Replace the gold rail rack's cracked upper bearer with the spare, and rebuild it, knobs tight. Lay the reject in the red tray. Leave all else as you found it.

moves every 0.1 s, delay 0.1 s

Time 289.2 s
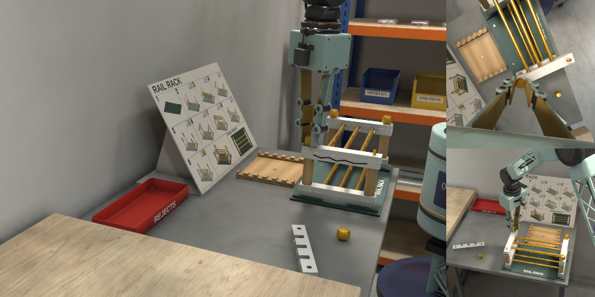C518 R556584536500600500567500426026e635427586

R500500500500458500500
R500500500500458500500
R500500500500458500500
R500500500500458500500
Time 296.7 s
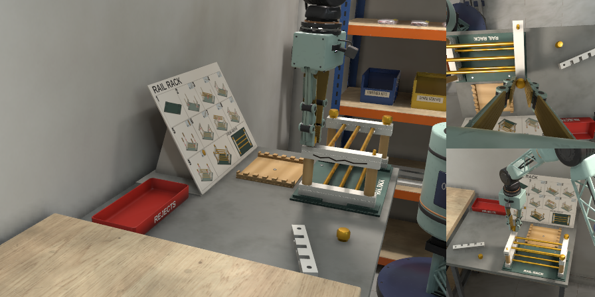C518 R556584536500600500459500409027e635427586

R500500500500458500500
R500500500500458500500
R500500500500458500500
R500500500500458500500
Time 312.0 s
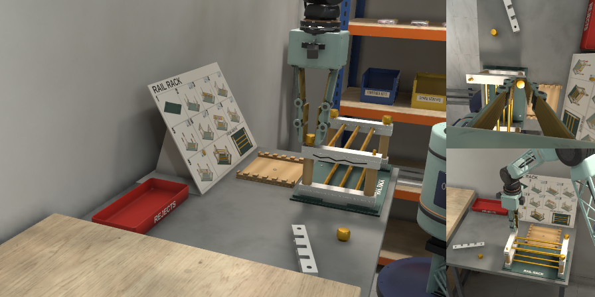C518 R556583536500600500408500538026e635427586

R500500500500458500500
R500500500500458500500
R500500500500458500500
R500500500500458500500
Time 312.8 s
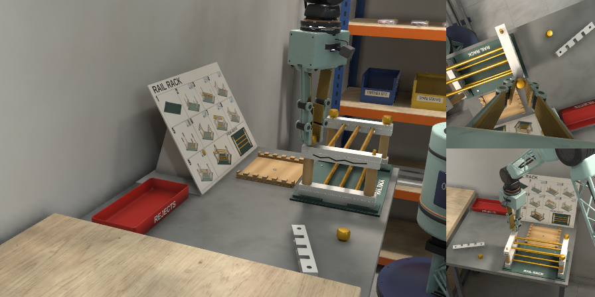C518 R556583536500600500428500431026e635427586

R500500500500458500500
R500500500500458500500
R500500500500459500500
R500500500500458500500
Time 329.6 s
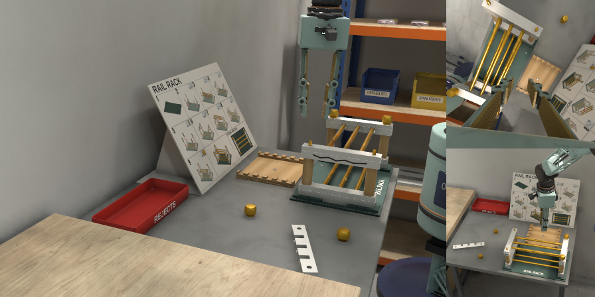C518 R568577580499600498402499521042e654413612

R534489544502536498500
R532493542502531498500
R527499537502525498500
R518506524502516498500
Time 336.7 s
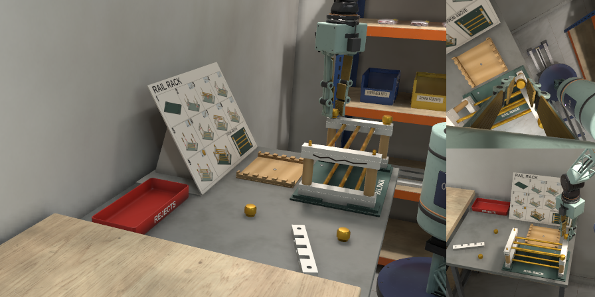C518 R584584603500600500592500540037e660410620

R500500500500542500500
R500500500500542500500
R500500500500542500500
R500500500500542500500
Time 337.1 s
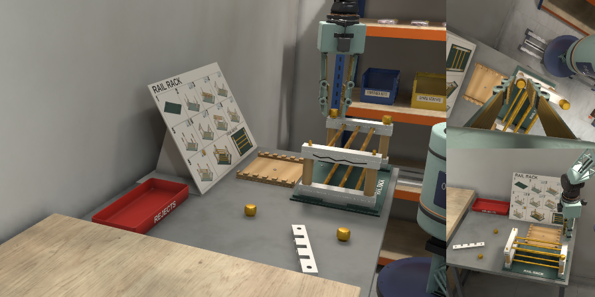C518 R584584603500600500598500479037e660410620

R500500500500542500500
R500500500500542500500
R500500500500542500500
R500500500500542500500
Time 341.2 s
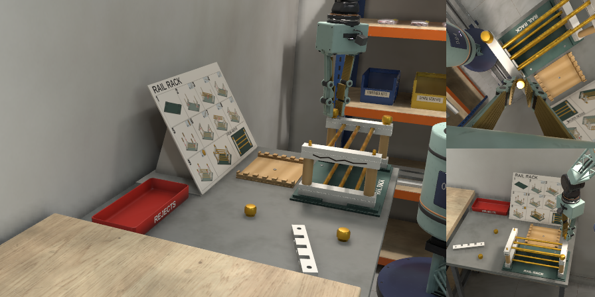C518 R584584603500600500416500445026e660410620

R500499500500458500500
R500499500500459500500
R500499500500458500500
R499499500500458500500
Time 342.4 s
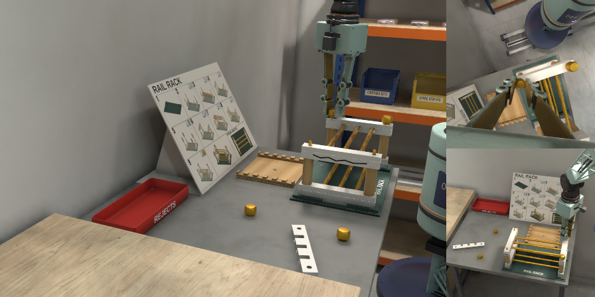C518 R584584603500600500571500429026e660410620

R500500501500458500500
R500500501500458500500
R500499500500458500500
R500499500500458500500
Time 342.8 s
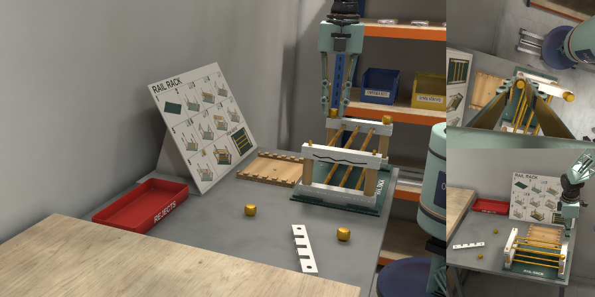C518 R584584603500600500600500490026e660410620

R500499500500458500500
R500499500500458500500
R500499500500458500500
R500500500500458500500
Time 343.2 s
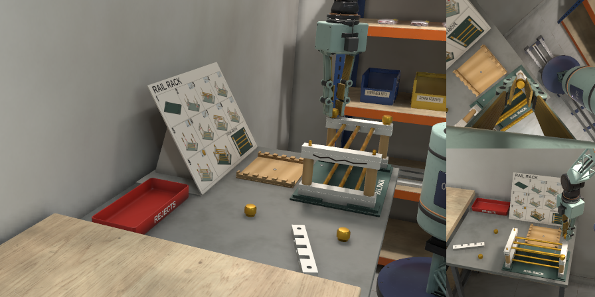C518 R584584603500600500590500543026e660410620

R500500500500458500500
R500499500500458500500
R500499500500463500510
R500499500500478500500
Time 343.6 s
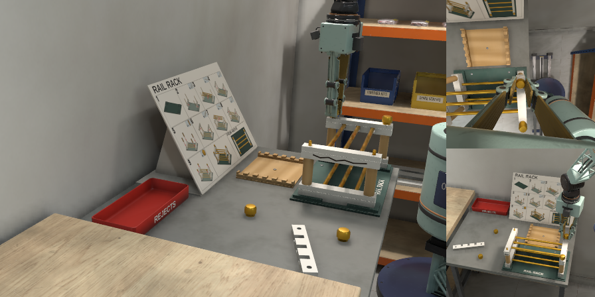C518 R584584603500600500542500591026e660410620

R500499500500492500500
hold
hold
hold
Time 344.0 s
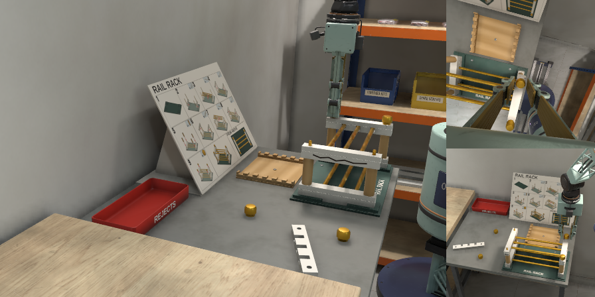C518 R584583603500600500530500595036e660410620

hold
R500501500500517500500
R500501500500534500500
R500500500500542500500
R500500500500542500500
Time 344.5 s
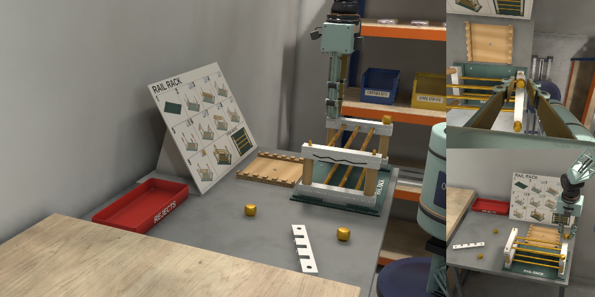C518 R584584603500600500558500581036e660410620

R500500500500542500500
R500500500500542500500
R500500500500542500500
R500500500500542500500
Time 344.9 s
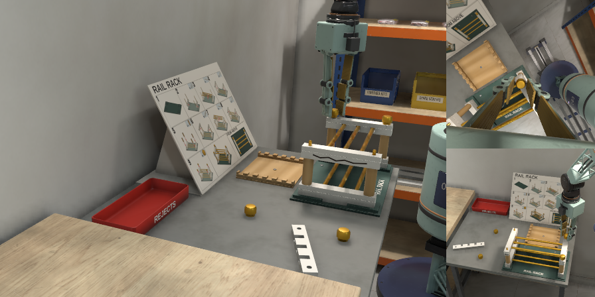C518 R584584603500600500595500533036e660410620

R500500500500542500500
R500500500500542500500
R500500500500542500500
R500500500500542500500
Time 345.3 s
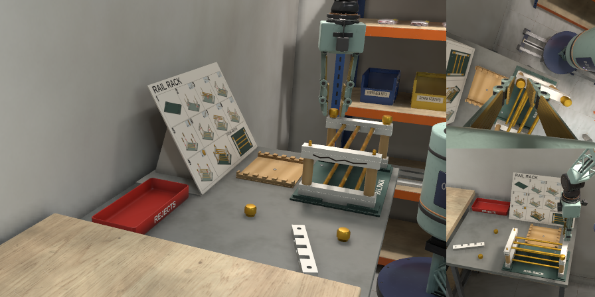C518 R584584603500600500596500471036e660410620

R501500500500542500500
R500500500500541500500
R500500500500541500500
R500500500500542500500
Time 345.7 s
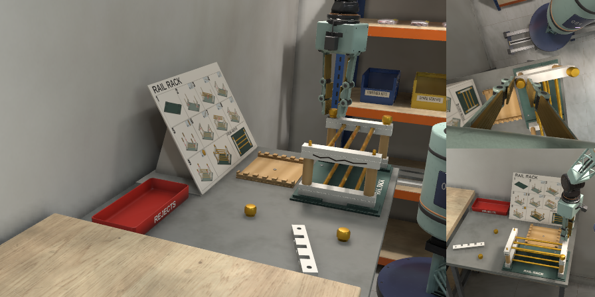C518 R584584603500600500562500421036e660410620

R500500500500542500500
R500500500500542500500
R500500500500542500500
R500500500500542500500
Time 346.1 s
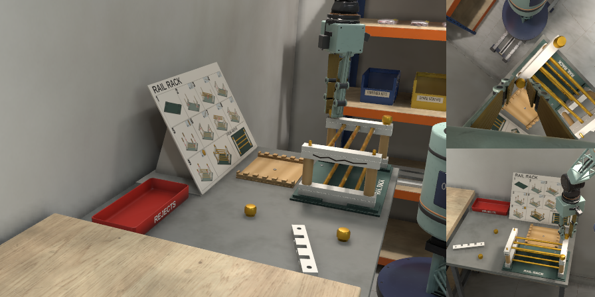C518 R584584603500600500505500400036e660410620

R500500500500542500500
R500500500500542500500
R500501500500542500500
R500501500500541500500
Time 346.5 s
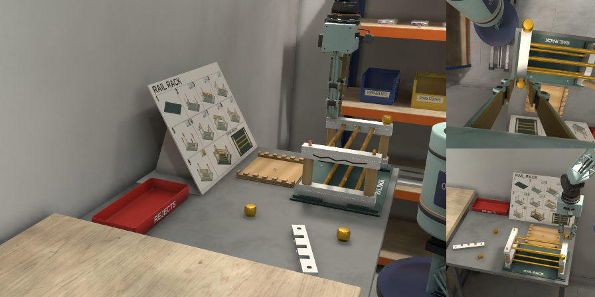C518 R584584603500600500452500412036e660410620

R500500500500542500500
R500499500500542500500
R500500500500542500500
R500501500500542500500
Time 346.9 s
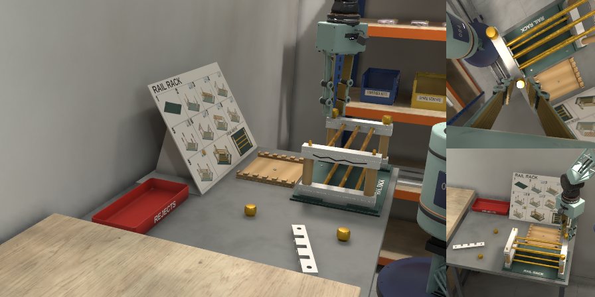C518 R584584603500600500407500462036e660410620

R500500500500542500500
R500500500500541500500
R500500500500541500500
R500500500500542500500
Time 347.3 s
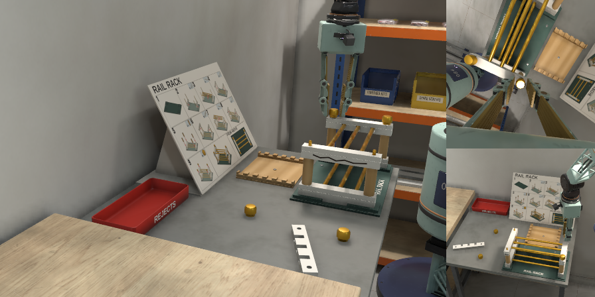C518 R584584603500600500403500523036e660410620

R500500500500542501500
R500500500500537501479
R500500500500522500500
R500500500500508500500
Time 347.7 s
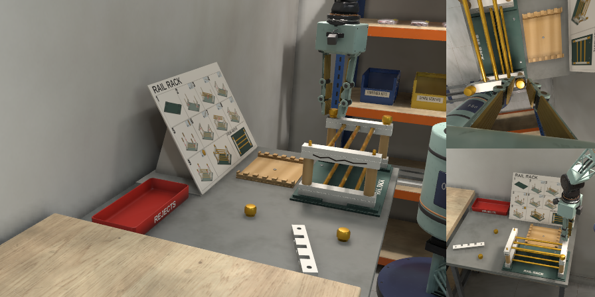C518 R584584603500600500430500571035e660410620

hold
hold
hold
hold
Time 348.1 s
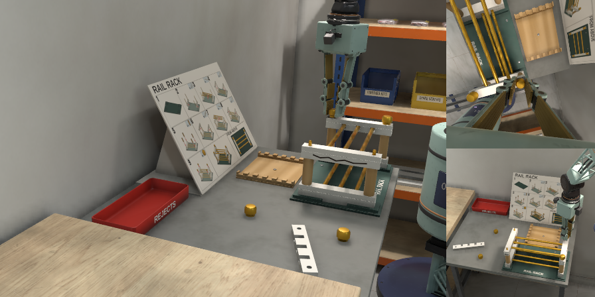C518 R584584603500600500432500573026e660410620

R500500500500483500500
R500500500500466500500
R500500500500458500500
R500500500500458500500
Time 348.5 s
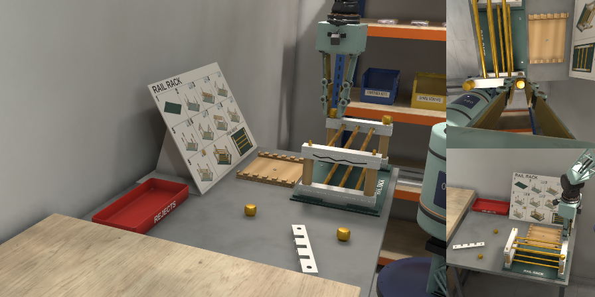C518 R584584603500600500409500541026e660410620

R500500500500458500500
R500500500500458499500
R500500500500458499500
R500500500500458500500
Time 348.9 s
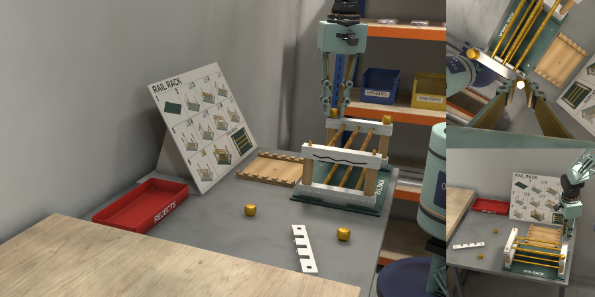C518 R584584603500600500402500481026e660410620

R500500500500458500500
R500500500500458499500
R500500500500458500500
R500500500500458500500
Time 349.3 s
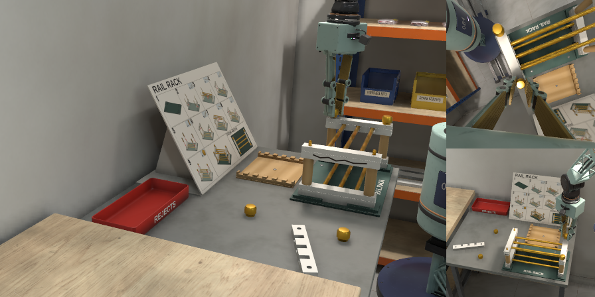C518 R584584603500600500431500428026e660410620

R500500500500458500500
R500500500500458500500
R500500500500458500500
R500500500500458500500
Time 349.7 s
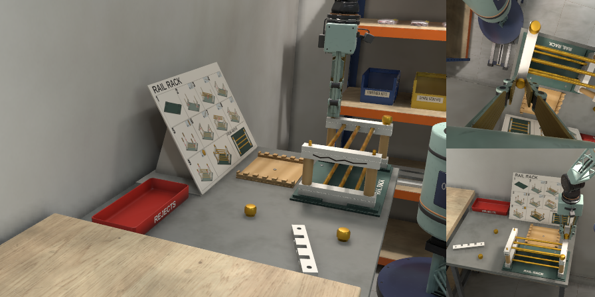C518 R584584603500600500486500401026e660410620

R500500500501458500500
R500500500500459500500
R500500500500458500500
R500500500500458500500
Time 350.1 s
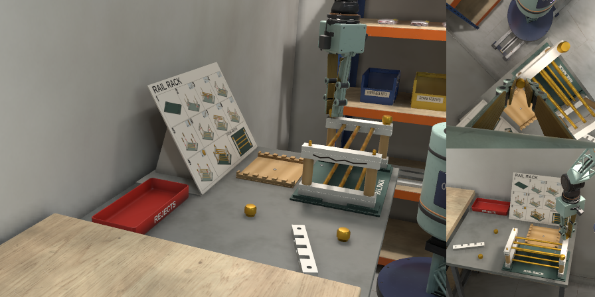C518 R584584603500600500546500411026e660410620

R500500500501458500500
R500500500500458500500
R500500500500458500500
R500500500500458500500
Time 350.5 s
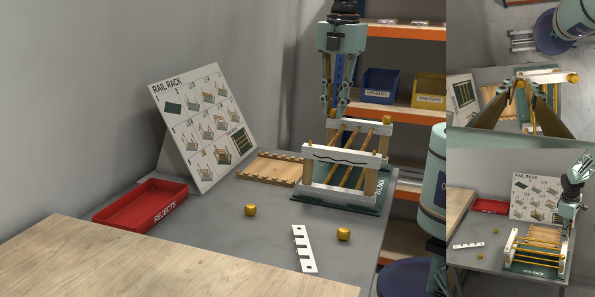C518 R584584603500600500589500454026e660410620

R500500500500458500500
R500500500500458500500
R500500500500458500500
R500500500500458500500
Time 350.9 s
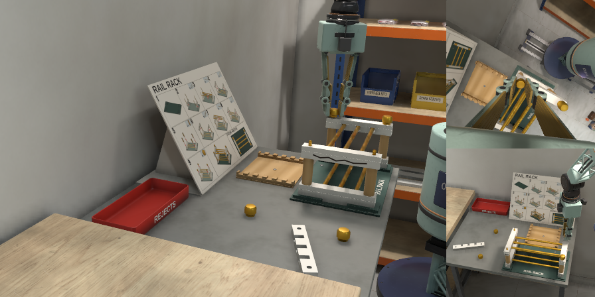C518 R584584603500600500599500514026e660410620

R500500500500458500500
R500500500500459500500
R500500500500458500500
R500500500500458500500
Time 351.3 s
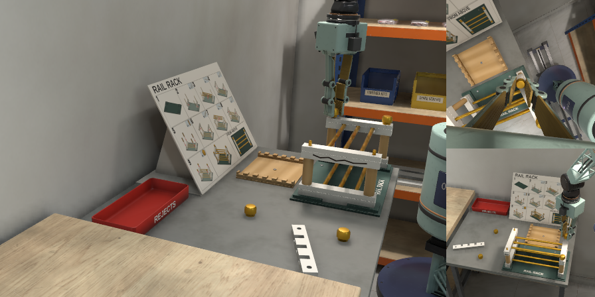C518 R584584603500600500573500568026e660410620

R500500500500458500500
R500500500500463500510
R500500500500478500500
R500500500500492500500
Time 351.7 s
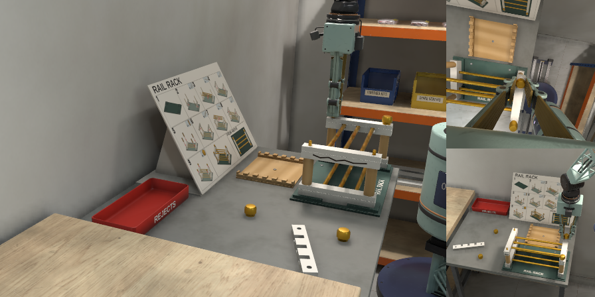C518 R584584603500600500531500595027e660410620

hold
hold
hold
hold
R500500500500517500500
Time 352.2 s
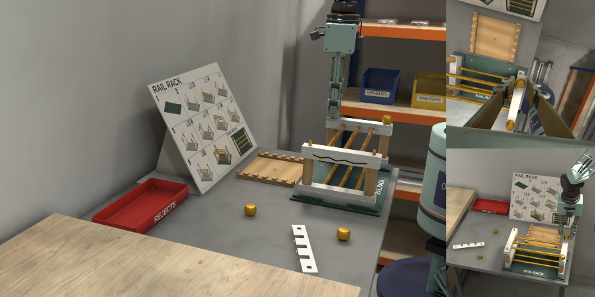C518 R584584603500600500530500595036e660410620

R500500500500534500500
R500500500500542500500
R500500500500543500500
R500500500500542500500
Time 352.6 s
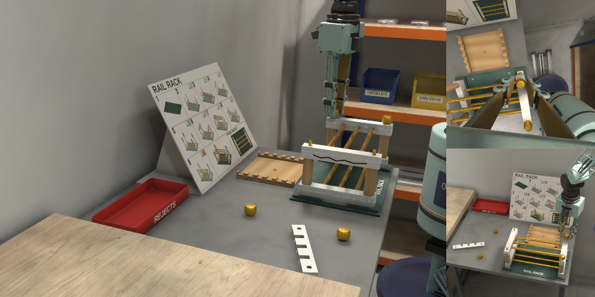C518 R584584603500600500570500571036e660410620

R500500500500542500500
R500500500500542500500
R500500500500542500500
R500500500500542500500
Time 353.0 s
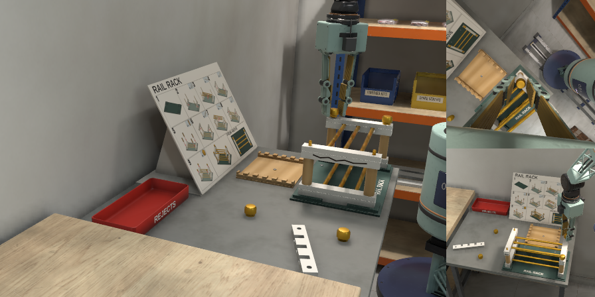C518 R584584603500600500600500509036e660410620

R500500500500541500500
R500500500500541500500
R500500500501542500500
R500500500501542500500
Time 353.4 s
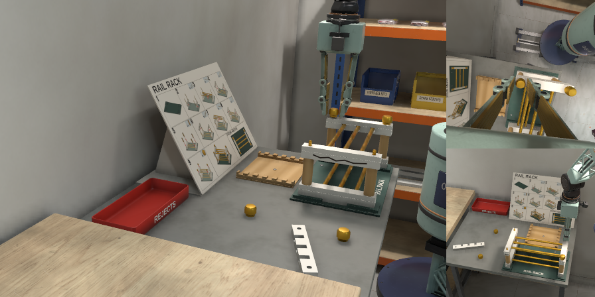C518 R584584603500600500587500450036e660410620

R500500500500542500500
R500500500500542500500
R500500500500542500500
R500500500500542500500
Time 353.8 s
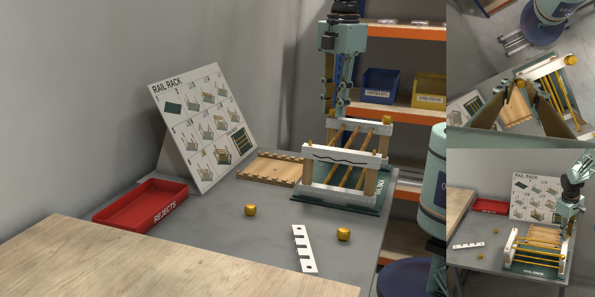C518 R584584603500600500542500409036e660410620

R500500500500542500500
R500500500500542500500
R500500500500542500500
R500500500500541500500
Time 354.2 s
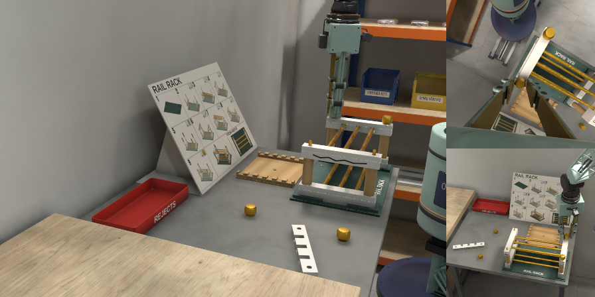C518 R584584603500600500489500401036e660410620

R500500500500542500500
R500500500500542500500
R500500500500542500500
R500500500500542500500
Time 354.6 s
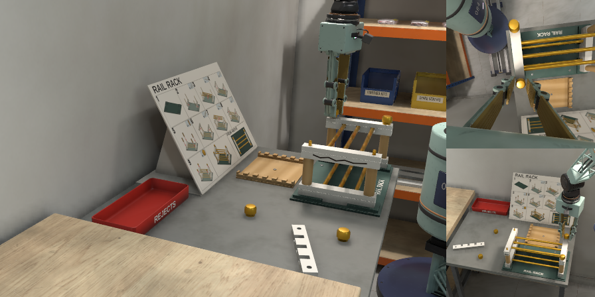C518 R584584603500600500428500430036e660410620

R500500500500542500500
R500500500500542501500
R500500500500541500500
R500500500500541500500
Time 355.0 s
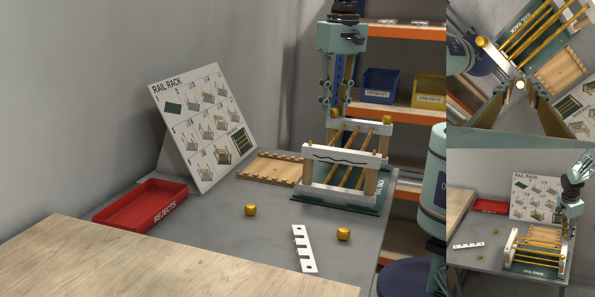C518 R584584603500600500401500485036e660410620

R500500500500542500500
R500500500500542500500
R500500500500542500500
R500500500500542500500
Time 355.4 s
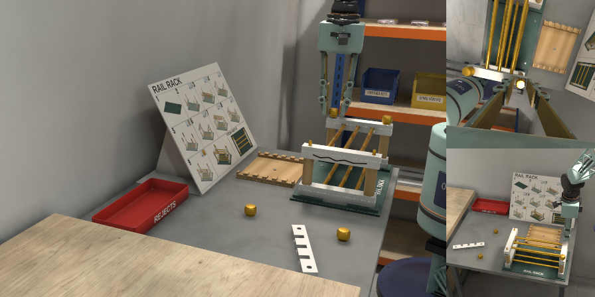C518 R584584603500600500410500545036e660410620

R500500500500537500479
R500500500500522500500
R500500500500508500500
hold
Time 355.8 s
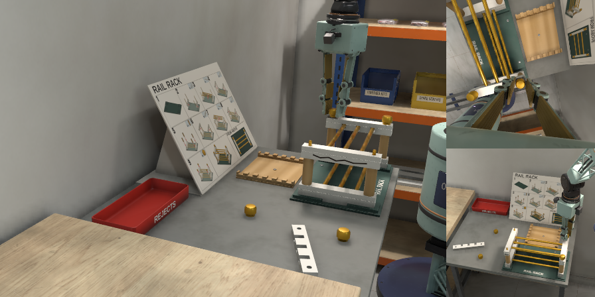C518 R584584603500600500432500573026e660410620

hold
hold
hold
R500500500500483500500
R500500500500466500500
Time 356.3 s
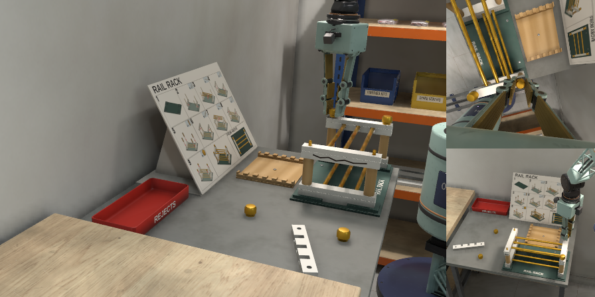C518 R584584603500600500426500567026e660410620

R500500500500458500500
R500500500500458500500
R500500500500458500500
R500500500500458500500
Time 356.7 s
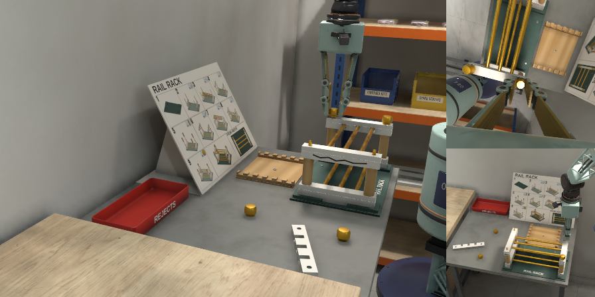C518 R584584603500600500401500512026e660410620

R500500500500458500500
R500500500500458500500
R500500500500458500500
R500500500500458500500
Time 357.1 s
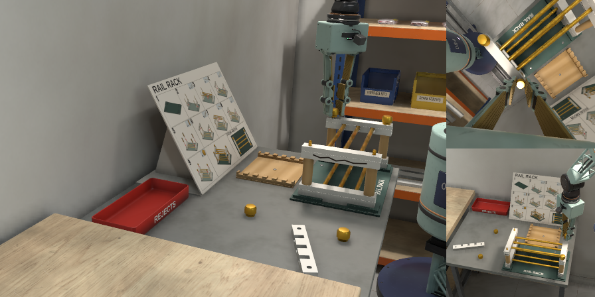C518 R584584603500600500412500452026e660410620

R500500500500458500500
R499500500500458500500
R499500500500458500500
R499499500500458500500
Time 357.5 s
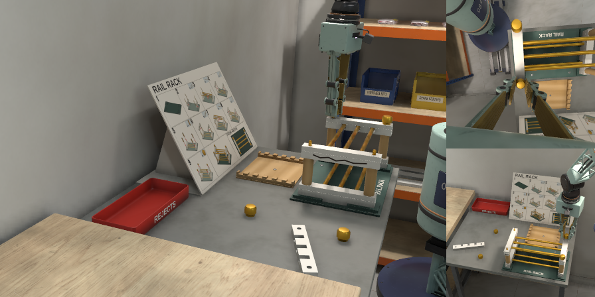C518 R584584603500600500456500410026e660410620

R500499500500458500500
R500500500500458500500
R500500500500458500500
R500500500500458500500
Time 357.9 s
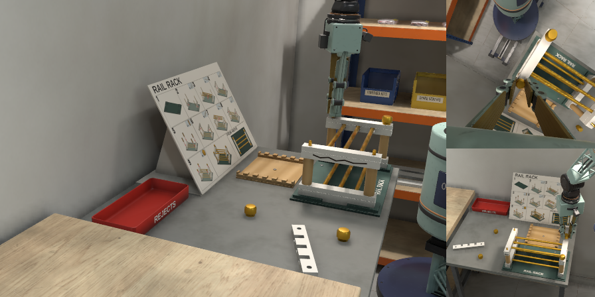C518 R584583603500600500517500401026e660410620

R500499500500458500500
R500499500500458500500
R500500500500459500500
R500500500500458500500
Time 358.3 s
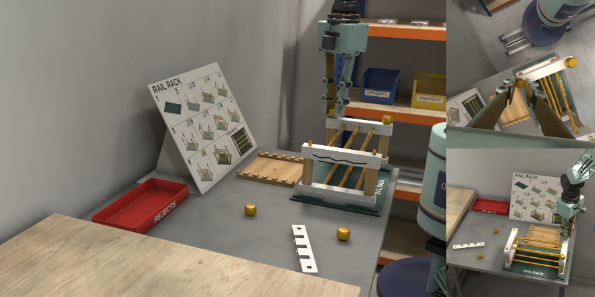C518 R584583603500600500565500424026e661410620

R500499500500458500500
R500499500500458500500
R500500500500458500500
R500500500500458500500
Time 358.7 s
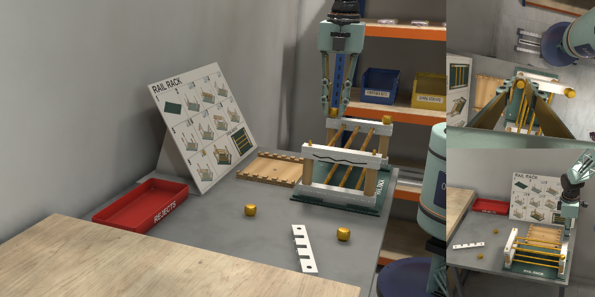C518 R584583603500600500599500483026e660410620

R500499500500458500500
R500499500500458500500
R500500500500458500500
R500500500500458500500
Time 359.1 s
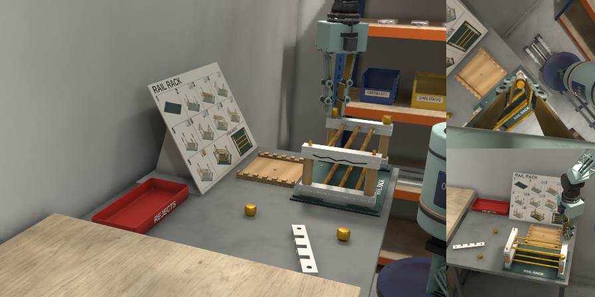C518 R584583603500600500590500543026e660410620

R500499500500458500500
R500499500500458500500
R500499500500458500500
R500500500500463500510
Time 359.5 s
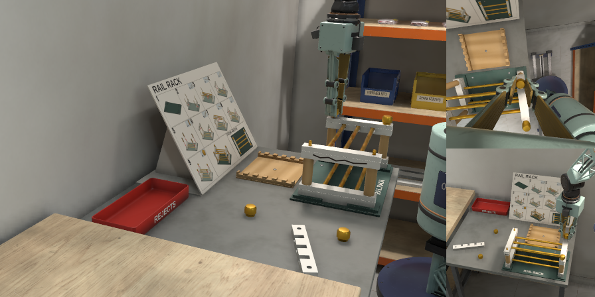C518 R584583603500600500555500583026e660410620

R500500500500478500500
R500500500500492500500
hold
hold
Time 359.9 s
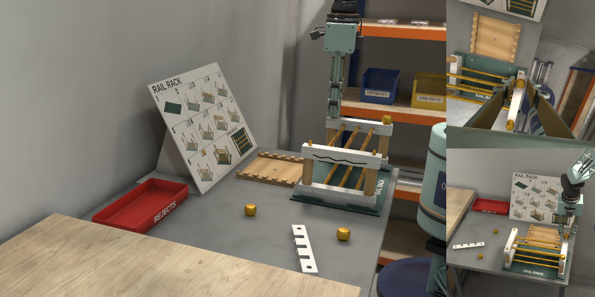C518 R584583603500600500530500595036e660410620

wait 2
R500500500500517500500
R500500500500534500500
R500500500500542500500
R500500500500543500500
